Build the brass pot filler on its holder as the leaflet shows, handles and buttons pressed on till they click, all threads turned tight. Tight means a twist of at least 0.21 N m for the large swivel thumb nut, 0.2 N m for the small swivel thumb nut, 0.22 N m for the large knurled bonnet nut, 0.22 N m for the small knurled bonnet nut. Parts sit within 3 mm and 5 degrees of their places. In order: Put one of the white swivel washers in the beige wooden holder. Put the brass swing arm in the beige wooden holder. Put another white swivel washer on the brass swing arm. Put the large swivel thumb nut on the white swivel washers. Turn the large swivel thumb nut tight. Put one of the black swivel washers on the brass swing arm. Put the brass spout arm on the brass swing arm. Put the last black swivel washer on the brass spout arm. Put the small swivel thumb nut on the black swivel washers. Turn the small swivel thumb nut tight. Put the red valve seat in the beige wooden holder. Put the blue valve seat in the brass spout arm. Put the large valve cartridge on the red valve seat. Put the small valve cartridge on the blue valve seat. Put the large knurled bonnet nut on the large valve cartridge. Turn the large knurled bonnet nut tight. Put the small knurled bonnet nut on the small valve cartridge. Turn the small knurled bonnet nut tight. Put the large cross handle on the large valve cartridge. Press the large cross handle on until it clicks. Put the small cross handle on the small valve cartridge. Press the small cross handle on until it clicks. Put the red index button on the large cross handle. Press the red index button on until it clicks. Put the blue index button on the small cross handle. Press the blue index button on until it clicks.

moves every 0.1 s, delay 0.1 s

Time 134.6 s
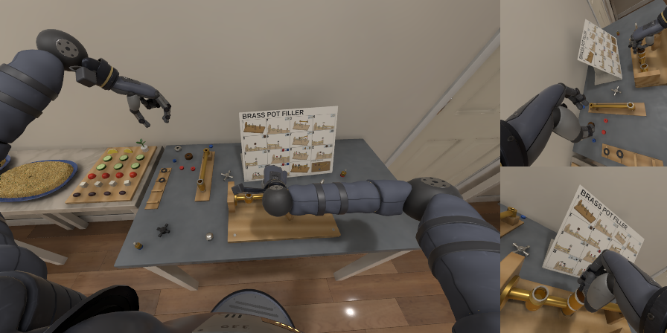C548 R516626339497594534517467593000t521544580i517550625m506544575r490540566l478539560e594578291 L425574363500600500418500442039t515481624i524426625m506426625r490460566l479461560e374555285

R509501489i500498499e509497496
R511501487i501490497
R515500482i502488497
R506500478i502486496
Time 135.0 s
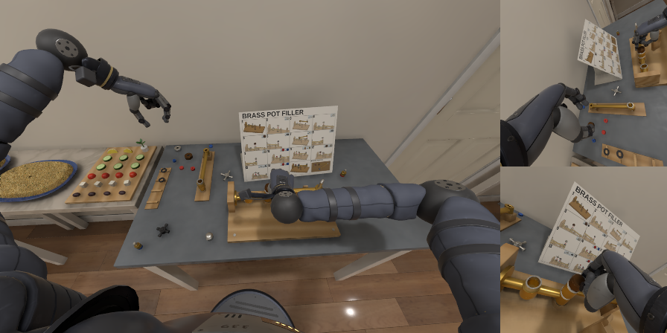C548 R521626334497594534518467593000t521544580i516556627m506544575r490540566l478539560e600577287 L425574363500600500418500442039t515481624i524426625m506426625r490460566l479461560e374555285

R491499478
R483500491i500499500
R484501507i500502501e485500509
R487501513
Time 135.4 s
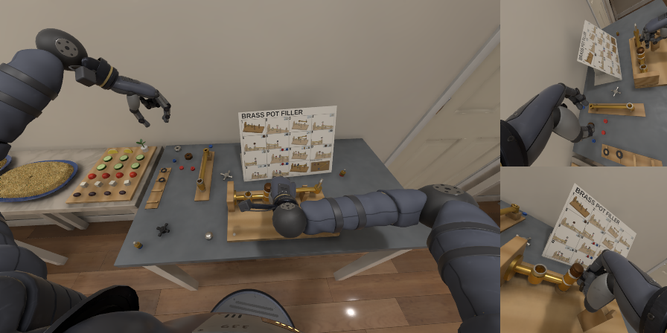C547 R518626329497594534517467593000t521544580i518545624m506544575r490540566l478539560e595579290 L425573363500600500418500442039t515481624i524426625m506426625r490460566l479461560e374555285

R490499511
R490499514i499505502
R487500520i499506502
R496500523
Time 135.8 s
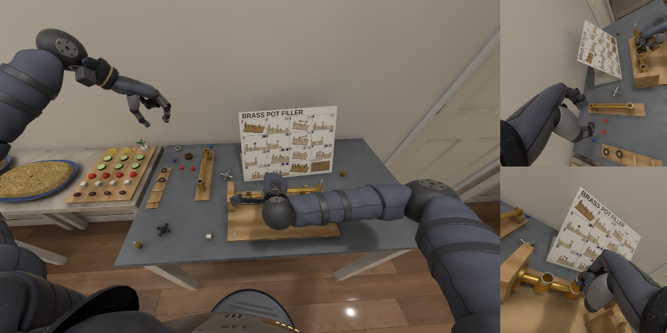C547 R512626334497594534517467593000t521544580i519541622m506544575r490540566l478539560e589579294 L425573363500600500418500442039t515481624i524426625m506426625r490460566l479461560e374555286

R510500520i499507502e509493498
R517500506i499503501e515493495
R515500490
R512500485i500499500
